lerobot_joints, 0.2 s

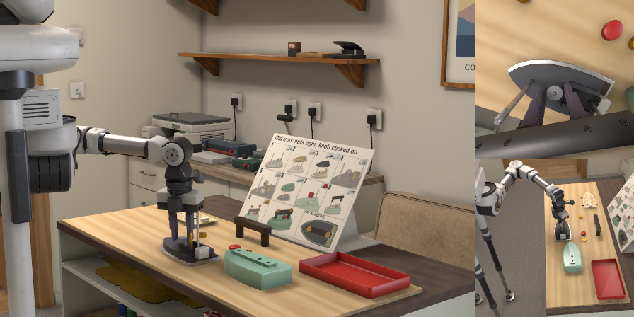R joints -74 93 93 129 95 86 92, 627 75 60, 8 5 -100, 55 -84 0, 32. Torso joints 652. Base. Camera -355 -1483 580, 59 79 -17, 80 -60 0
{"j1.pos": -74.2, "j2.pos": 92.8, "j3.pos": 93.1, "j4.pos": 129.0, "j5.pos": 95.3, "j6.pos": 85.5, "j7.pos": 91.8, "grip.pos": 29, "t1.pos": 651.9, "forward.pos": 0.0, "left.pos": 0.0, "turn_left.pos": 0.0}

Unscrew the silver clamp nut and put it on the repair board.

{"j1.pos": -74.3, "j2.pos": 92.9, "j3.pos": 93.1, "j4.pos": 128.9, "j5.pos": 95.3, "j6.pos": 85.2, "j7.pos": 95.0, "grip.pos": 15, "t1.pos": 652.0, "forward.pos": -0.2, "left.pos": 0.2, "turn_left.pos": 0.0}
